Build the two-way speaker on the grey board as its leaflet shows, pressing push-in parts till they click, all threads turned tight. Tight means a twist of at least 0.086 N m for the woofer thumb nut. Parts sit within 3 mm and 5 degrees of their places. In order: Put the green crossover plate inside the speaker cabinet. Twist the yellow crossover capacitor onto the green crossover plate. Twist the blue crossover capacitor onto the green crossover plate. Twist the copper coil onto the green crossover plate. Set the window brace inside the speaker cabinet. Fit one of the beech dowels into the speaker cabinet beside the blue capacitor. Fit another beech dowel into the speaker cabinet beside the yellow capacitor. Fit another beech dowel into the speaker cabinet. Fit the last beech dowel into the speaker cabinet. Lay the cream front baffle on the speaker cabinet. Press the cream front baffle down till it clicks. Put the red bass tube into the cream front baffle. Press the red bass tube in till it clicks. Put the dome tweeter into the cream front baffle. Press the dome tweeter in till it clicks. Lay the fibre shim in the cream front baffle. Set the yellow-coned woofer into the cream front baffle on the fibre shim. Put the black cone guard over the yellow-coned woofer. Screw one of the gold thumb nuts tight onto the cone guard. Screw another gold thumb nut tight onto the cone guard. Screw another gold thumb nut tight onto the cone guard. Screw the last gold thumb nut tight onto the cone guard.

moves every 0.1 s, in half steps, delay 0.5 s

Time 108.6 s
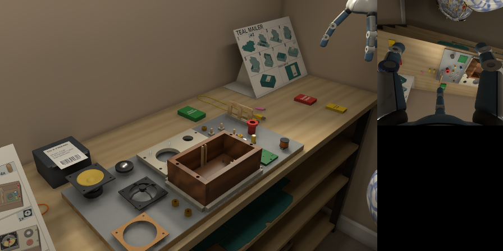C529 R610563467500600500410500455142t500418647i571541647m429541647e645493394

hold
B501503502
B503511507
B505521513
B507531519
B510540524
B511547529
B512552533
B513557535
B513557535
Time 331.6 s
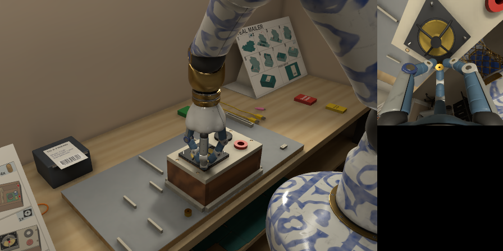C529 R507613408501600500583499445016t500483647i513507646m485508647e528500348

R500498500498396500500
R500498500500396500500
R500500500498396500500
R500500500498396500500e517494520
R500500500498398500500
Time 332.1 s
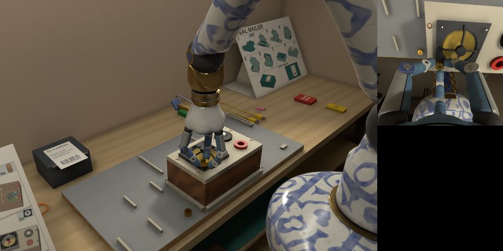C529 R507613408501600499593499538022t500480647i516509646m483509647e535494357

R501500498498398500500
R500498500498396500500
R500500500498396500500
R500500500498396500500
R500498500500398500500
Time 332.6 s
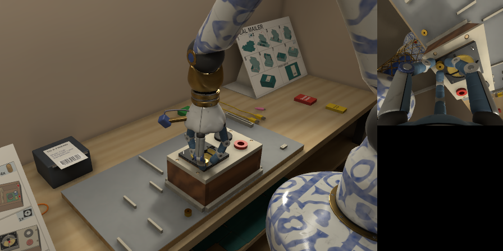C529 R507613408501600500519500598023t500480647i517509647m483510647e541491364

R500498500500396500500
R500500500498396500500
R500500500498396500500e508498515
R500500500498396500500
R500500500498396500500
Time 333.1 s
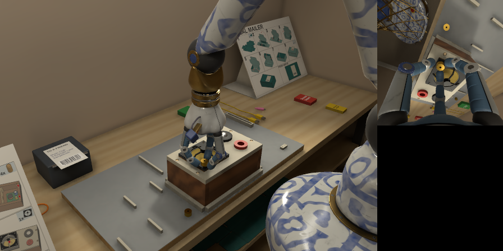C529 R507613408501600500422501563023t500480647i517509647m483510647e546489371

R500500500498396500500
R500500500500398502500
R500500500500396502500
R502498500500396500500
R500498500498396500500
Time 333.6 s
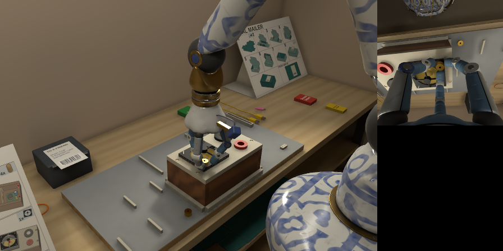C529 R507613408501600500405501469023t500480647i517509647m483510647e549489376

R500500500498396500500e505500511
R500500500500398500500t500503500i497499500m503499500
R500500500500410500500t500505500i495497500m505498500
R500500500500428500500t500505500
R500500500500458500500t500505500i495497500m505497500
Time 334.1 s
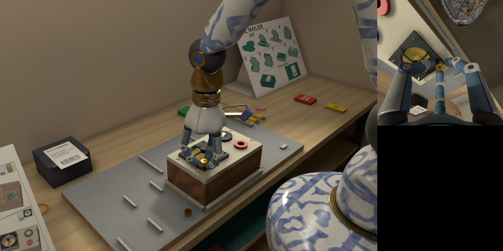C529 R507613408500600500474500403023t500480647i517509647m483510647e552488380

Rt500501500i499499500m505497500
Rt500502499i497498499m502499499
Rt500506497i492495496m506497496
R500500500500504500500t500510495i488493493m510495494
R500500500500530500500
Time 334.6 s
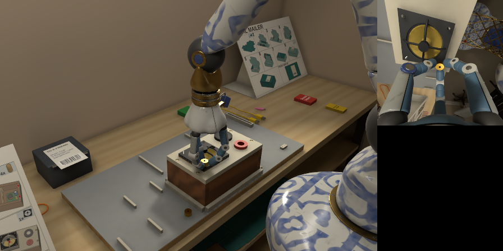C529 R507613408501600500549499413016t500484647i513508647m486508647e553489383

R500500500500560500500i490493494
R500498500500584500500m508494495
R500498500500598500500i489493493m510493494
R500500500502604500500t500510495i488492492m511492493
R500500500502606500500t500512495i486491492m512491493
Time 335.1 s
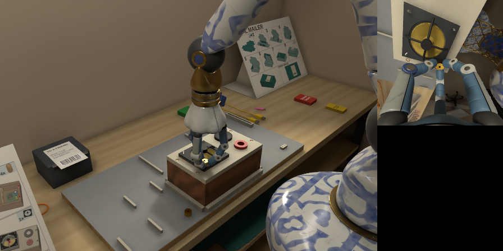C529 R507613408501600500551499414012t500485647i511507647m488507646e553489383

R500498500502604500500i487491492
R502498500500604500500
R502500500500604500500m512491492
R502500500500604500500
R502498500501606498500e486502477
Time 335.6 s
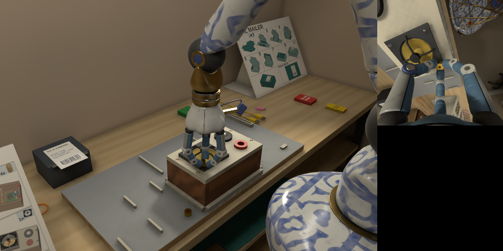C529 R507613408500600500478500402012t500485647i511507647m488507646e551488380

R502498500501604498500
R502498500500604500500
R502500500500604500500
R502500500502606500500
R502498500502604500500
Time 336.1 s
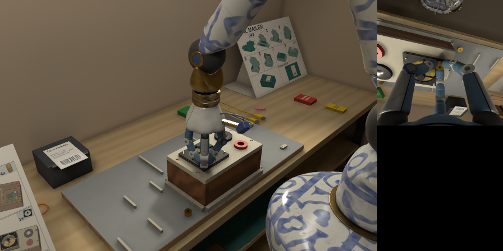C529 R507613408500600500403500474012t500486647i511507647m488508646e548489374

R502498500500604500500
R502500500500602500500e484506477
R502498500502604500500
R502498500502604500500
R502500500502602500500
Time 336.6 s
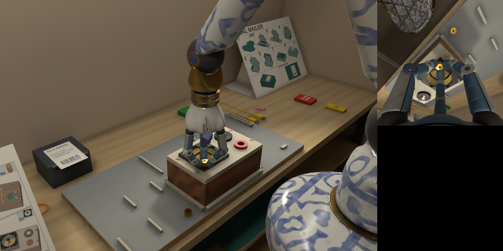C529 R507613408501600500419501559012t500486647i511508647m488508646e545489371

R502498500502604500500
R502498500500604500500
R502500500500604500500
R502498500502604500500e475514467
R500498500502604500500
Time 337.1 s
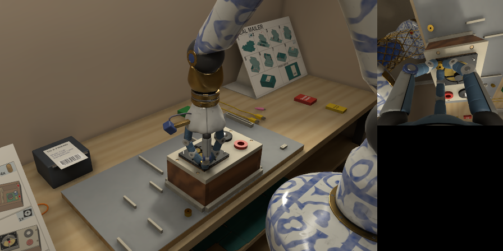C529 R507613408501600500505500600012t500486647i511507647m488507646e542491365

R500500500502602500500
R500498500502602500500t500512494i488490492m511490493
R500498500502604500500
R500498502500600500500t500509496i491492495m509493495
R500498502500592500500t500503498i497497498m503498498
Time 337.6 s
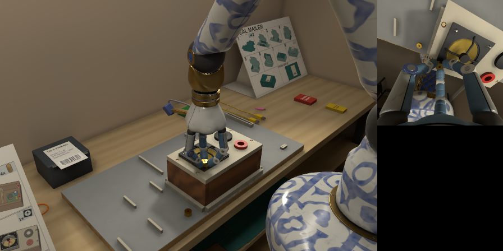C529 R507613408501600499591500541012t500486647i511507647m488507646e535494356

R500500500502570500500t500499500i500501500m500500499
R500500502502512500500t500499500i501501500m499500500
R500498502500454500500t500498500i502501500m499500500
R500498502498418500500t500498500m498501500
R500500500498400499500t500496500i503501499m497502499e521482528
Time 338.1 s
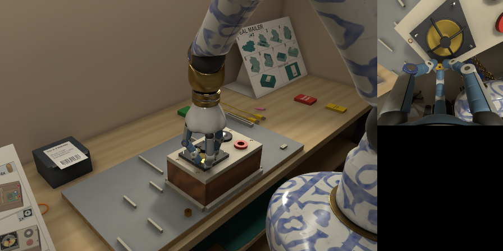C529 R507613408500600499590499456012t500486647i511507647m488507646e530499350

R500500498500398500500
R500500498500398500500i502501500
R502500500498396500500i502501500m500500501
R500500500498396500500m500500501
R500498500498398500500
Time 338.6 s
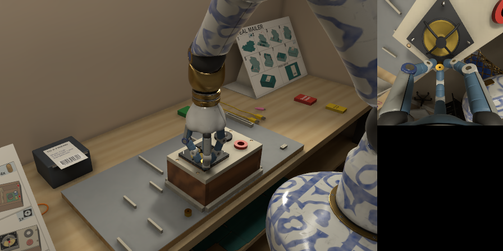C529 R507613408501600499596499471018t500483647i514508647m485509647e531497352

R500498500500396500500t500501499
R500500500500396500500
R500500500498396500500e511492520
R500500500498398500500
R500500500498398500500
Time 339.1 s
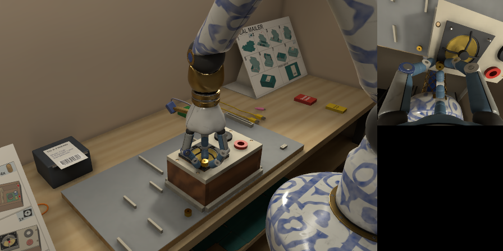C529 R507613408501600500577500563023t500480647i516510646m483510647e538493360

R500500500498398500500
R500498500500396500500
R500500500500396500500
R500500500498396500500
R500500500498396500500
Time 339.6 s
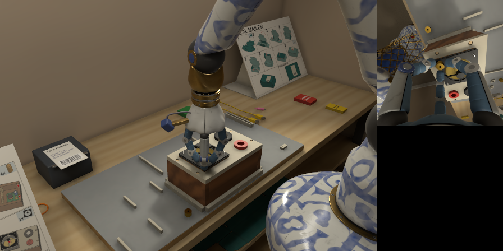C529 R507613408501600500499500600023t500481646i517510646m483510647e541491365

R500498500500396500500
R500498500500398500500
R500500500500396500500
R500500500498396500500e507500513
R500500500498396500500
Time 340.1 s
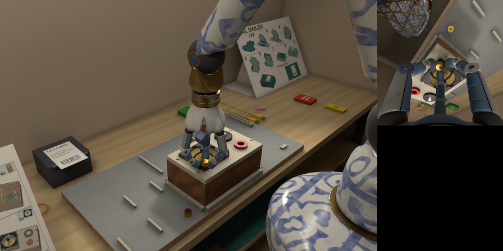C529 R507613408501600500416500554023t500481646i517510646m483510647e546489371

R500500500500396500500
R500500500500396500500
R500500500500398500500
R500498500498396500500
R502498500498396500500
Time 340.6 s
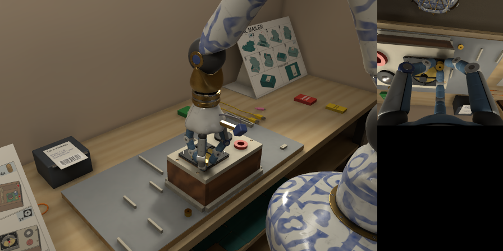C529 R507613408500600500413500451023t500481646i517510646m483510647e549489376

R502500500500400500500t500502500i498499500m503498500
R500500498500410500500t500504500i496497500m504497500
R500500500498426500500m505497500
R500500502500458500500t500499500i496497500m505497500
R500500500i496497500m505497500
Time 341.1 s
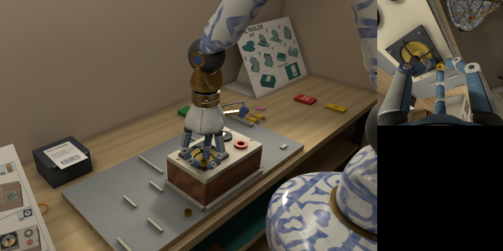C529 R507613408500600500484500401023t500481646i517510646m483510647e552489380

Rt500501500i499499500m502499499
Rt500506498i494497497m507496496
Rt500510496i489494493m511494492
R500500500500516500500i489494493m512493493
R500500500500546500500i489494493m512494493e493498487
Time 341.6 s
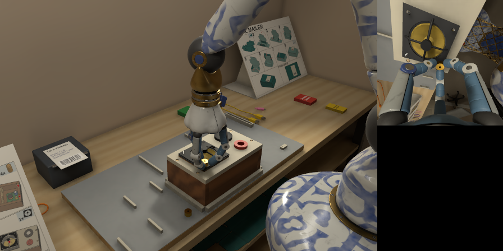C529 R507613408501600500554499416016t500483646i513508647m487508647e554489384

R500498500500574500500
R500498500500592500500t500508496i488494493m512494493
R502500501502600500500t500510495i486493492m514493492
R502498500502604500500t500511495i485492491m516492491
R502498500500604500500t500511495i484491491m517492490
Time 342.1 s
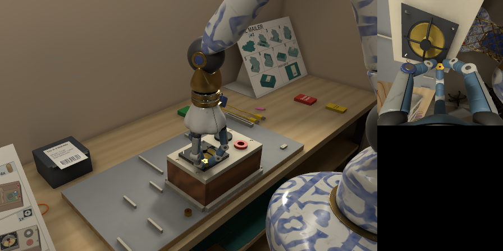C529 R507613408501600500541499409012t500485646i513507646m489506646e553489383

R502498500500604500500
R502498500501604498500
R502498500501604498500
R502498500500604500500
R501498498500604500500e487502479
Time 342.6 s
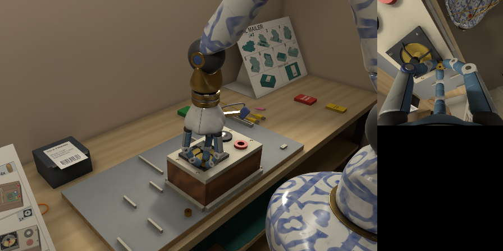C529 R507613408500600500459500409012t500485646i512507646m489506646e551488379

R501498498502604500500
R501498498502606500500
R501498498500602500500i483494490m515490490
R500500500500604500500
R500500500502604500500i482497491m514486490
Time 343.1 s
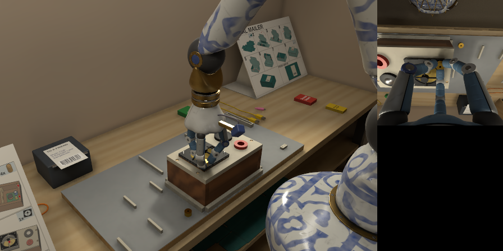C529 R507613408500600500401500484012t500485646i513506646m489507646e549489375

R500498500502604500500
R500498500500604500500i481498491m513486491
R500498500500604500500t500507497i486501494m508489494e483506473
R502498500502604500500i486502495m509488494
R502498500502604500500i485502494m509488493
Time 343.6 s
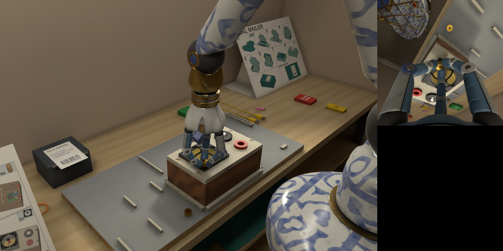C529 R507613408501600500433501574012t500486645i513504646m491509646e545489370

R502500500502604500500m510486492
R500500500502604500500t500510495i485496493m509485492
R500500500502604500500t500508496i489496495m506486494
R500500500502604500500t500509495i488496494
R500498500502588500500t500509496i490496495m505486494
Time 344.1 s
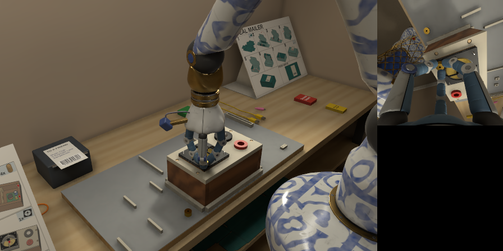C529 R507613408501600500525500597012t500486646i513506646m490509647e541491364

R498498499500562500500t500511495i487497494m506484493
R500500498500542500500t500512494i487497493m507481491
R498500499500536500500t500514493i488494493m508480490
R498500499500534500500i490494494e490508484
R498498500502534500500
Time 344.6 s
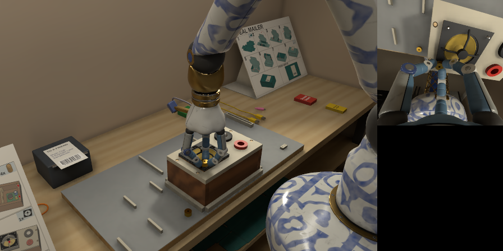C529 R507613408501600500594499534012t500484646i511507646m492510646e536494357

R498498500502532500500
R498500500500534502500
R500500500500496500500
Ri486496493m507481491
hold
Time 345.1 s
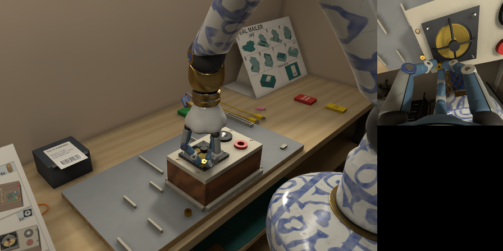C529 R508613408501600499600499492011t500485646i510507646m491509646e532497353

hold
hold
R499500502500490500500t500511494i490496495m508487493
R499500502500478500500t500504498i496498498m503495498
R500500500500474500500t500499500i501500500m499500500
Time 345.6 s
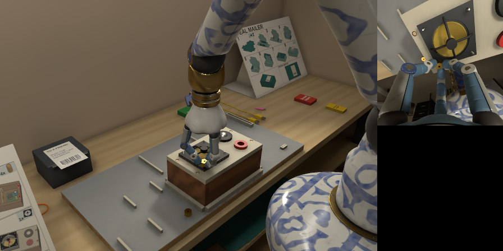C529 R508613408501600499599499488011t500484646i511507646m491508646e532497352

R500500500500476500500t500499500m499500500
R500500500500486500500t500498500i502501500m499500500
Rt500498500i502501500m498501500
Rt500498500i503501500m498501499
Rt500499500
R500498500i502501500m497501500
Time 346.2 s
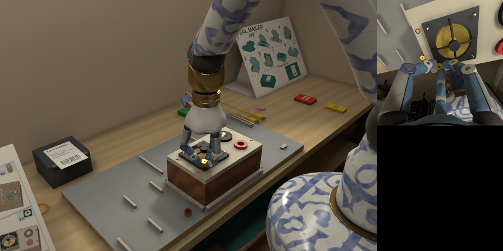C529 R508613408501600500600499503014t500483646i511508646m490509646e533496354

R500490500500498500500i502500500m496500501
R500484498498492500500
R497482495498472500500i502500501
R494484493500450500500m498500500
R493490489500438500500
R491496488500434500500
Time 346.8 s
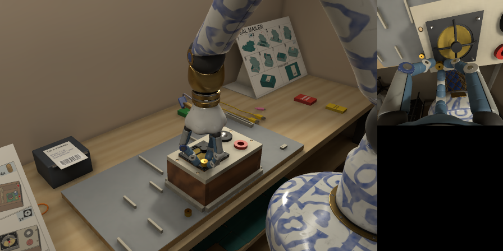C529 R508613408501600500600499507019t500481646i514509646m487510646e534496354

R491498488498432500500
R493498489498432500500
R493498489498432500500
R491500490500432500500
R491500488500432500500
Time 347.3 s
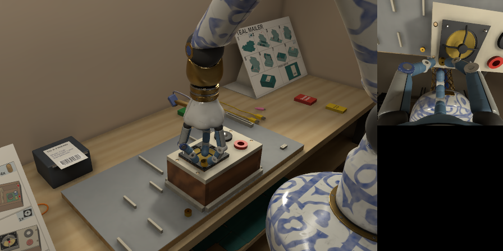C529 R506609406501600500592499540023t500481646i517510647m484510646e539492355

R491498488498434500500
R493498489498434500500e505498505
R493500489500432500500
R491500488500434500500
R491498490498434500500
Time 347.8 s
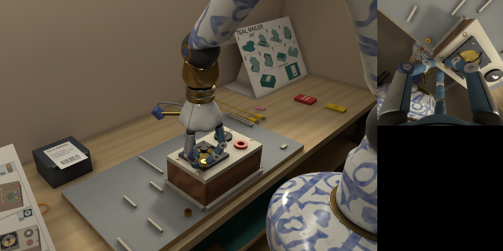C529 R504609403501600500543499590023t500481646i517510647m483510646e543490359

R493500489498432500500
R493502489500432500500
R493504487500434500500
R491504488498432500500
R491506490498432500500
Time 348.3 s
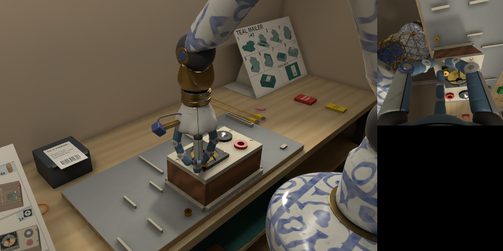C529 R502609400501600500486500599023t500481646i517510647m483510646e544489361

R491510490498434500500
R493514489500432500500
R493524489500434500500
R496550491500450500500
R497572495500468500500
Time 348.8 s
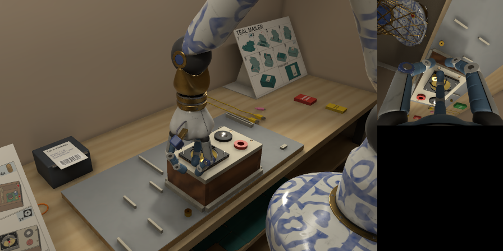C529 R499610397501600500425501566023t500481646i517510647m483510646e545489364

R499576496500484500500
R500568498e450534516
R502550500e464528511
R502532500e478518510
R502516500e491510506
